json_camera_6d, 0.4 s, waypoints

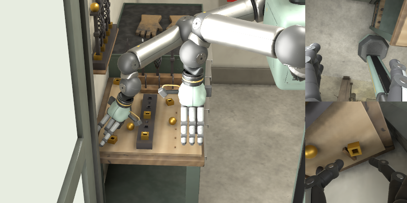R -148 106 1918, -30 70 65, -56 42 -72, 48, tips 0 -33 145, 23 103 129, 0 32 147, -23 102 129. L 113 69 1494, 1 85 52, 3 -52 85, 126, tips 0 76 145, 23 -74 147, 0 -74 147, -23 -74 147. Base. Camera 2025, -1 -85 -52
{"right": {"position": [-0.148, 0.106, 1.918], "rotation": [0.774, 0.577, -0.260, -0.556, 0.424, -0.715], "gripper": 0.048, "thumb": [0.000, -0.033, 0.145], "index": [0.023, 0.103, 0.129], "middle": [0.000, 0.032, 0.147], "ring": [-0.023, 0.102, 0.129]}, "left": {"position": [0.113, 0.069, 1.494], "rotation": [-1.000, -0.007, 0.030, 0.029, -0.524, 0.852], "gripper": 0.126, "thumb": [0.000, 0.076, 0.145], "index": [0.023, -0.074, 0.147], "middle": [0.000, -0.074, 0.147], "ring": [-0.023, -0.074, 0.147]}, "base": [0.000, 0.000, 0.000]}

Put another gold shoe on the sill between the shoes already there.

{"right": {"position": [-0.147, 0.108, 1.919], "rotation": [0.778, 0.574, -0.254, -0.549, 0.427, -0.718], "gripper": 0.045, "thumb": [0.000, -0.031, 0.145], "index": [0.023, 0.103, 0.130], "middle": [0.000, 0.029, 0.147], "ring": [-0.023, 0.102, 0.129]}, "left": {"position": [0.113, 0.070, 1.494], "rotation": [-1.000, -0.005, 0.030, 0.028, -0.522, 0.853], "gripper": 0.126, "thumb": [0.000, 0.076, 0.145], "index": [0.023, -0.074, 0.147], "middle": [0.000, -0.074, 0.147], "ring": [-0.023, -0.074, 0.147]}, "base": [0.000, 0.000, 0.000]}
